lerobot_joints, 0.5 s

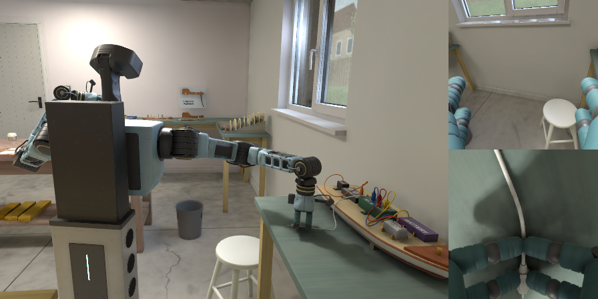R joints 72 38 101 101 -76 -93 52, 48 -643 -3, 0 0 -100, -98 20 0, 0, tips 19 -6 108, 19 7 108, -19 10 110, -19 -10 110. L joints 41 49 6 122 -79 74 -104, 453 176 371, 50 -83 -23, -86 -49 -10, 112, tips 19 66 131, 19 -66 131, -19 -66 131, -19 66 131. Torso joints 607. Camera -893 -456 476, 97 9 -22, 9 -100 2
{"right_j1.pos": 72.2, "right_j2.pos": 37.5, "right_j3.pos": 100.7, "right_j4.pos": 101.0, "right_j5.pos": -76.4, "right_j6.pos": -93.2, "right_j7.pos": 52.0, "right_grip.pos": 0, "right_thumb_x.pos": 18.6, "right_thumb_y.pos": -6.3, "right_thumb_z.pos": 108.4, "right_index_x.pos": 18.6, "right_index_y.pos": 7.3, "right_index_z.pos": 108.4, "right_middle_x.pos": -18.6, "right_middle_y.pos": 9.8, "right_middle_z.pos": 109.6, "right_ring_x.pos": -18.6, "right_ring_y.pos": -10.2, "right_ring_z.pos": 109.7, "left_j1.pos": 41.1, "left_j2.pos": 49.0, "left_j3.pos": 5.9, "left_j4.pos": 121.8, "left_j5.pos": -78.9, "left_j6.pos": 74.4, "left_j7.pos": -104.3, "left_grip.pos": 100, "left_thumb_x.pos": 18.6, "left_thumb_y.pos": 66.1, "left_thumb_z.pos": 131.0, "left_index_x.pos": 18.6, "left_index_y.pos": -66.2, "left_index_z.pos": 131.0, "left_middle_x.pos": -18.6, "left_middle_y.pos": -66.2, "left_middle_z.pos": 131.0, "left_ring_x.pos": -18.6, "left_ring_y.pos": 66.2, "left_ring_z.pos": 131.0, "t1.pos": 606.5}

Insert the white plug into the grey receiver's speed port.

{"right_j1.pos": 73.6, "right_j2.pos": 35.5, "right_j3.pos": 96.8, "right_j4.pos": 105.8, "right_j5.pos": -74.9, "right_j6.pos": -93.7, "right_j7.pos": 50.2, "right_grip.pos": 0, "right_thumb_x.pos": 18.6, "right_thumb_y.pos": -4.5, "right_thumb_z.pos": 107.3, "right_index_x.pos": 18.6, "right_index_y.pos": 4.3, "right_index_z.pos": 106.3, "right_middle_x.pos": -18.6, "right_middle_y.pos": 4.7, "right_middle_z.pos": 106.7, "right_ring_x.pos": -18.6, "right_ring_y.pos": -5.0, "right_ring_z.pos": 106.6, "left_j1.pos": 41.1, "left_j2.pos": 49.0, "left_j3.pos": 5.9, "left_j4.pos": 121.8, "left_j5.pos": -78.9, "left_j6.pos": 74.4, "left_j7.pos": -104.3, "left_grip.pos": 100, "left_thumb_x.pos": 18.6, "left_thumb_y.pos": 66.1, "left_thumb_z.pos": 131.0, "left_index_x.pos": 18.6, "left_index_y.pos": -66.2, "left_index_z.pos": 131.0, "left_middle_x.pos": -18.6, "left_middle_y.pos": -66.2, "left_middle_z.pos": 131.0, "left_ring_x.pos": -18.6, "left_ring_y.pos": 66.2, "left_ring_z.pos": 131.0, "t1.pos": 606.5}
